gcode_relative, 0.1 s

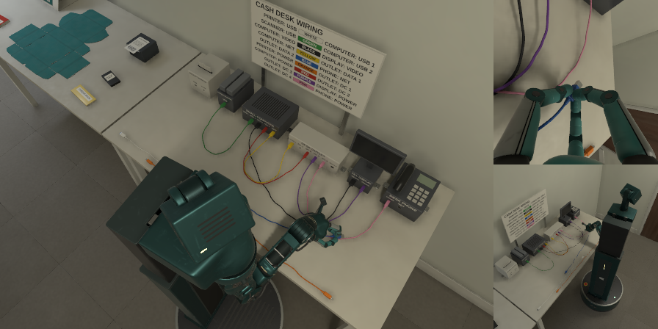R 279 362 66, 66 35 -67, 70 -60 38, 5, tips 0 -14 151, 2 1 146, -13 8 151. Base. Camera 263 -185 1292, -29 45 -85, 86 51 -3

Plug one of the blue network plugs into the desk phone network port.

G91 G1 X-11.7 Y3.7 Z-0.1 A0.1 B0.1 C1.0 S0.0
M100 (base) 7.3 0.0 -0.8
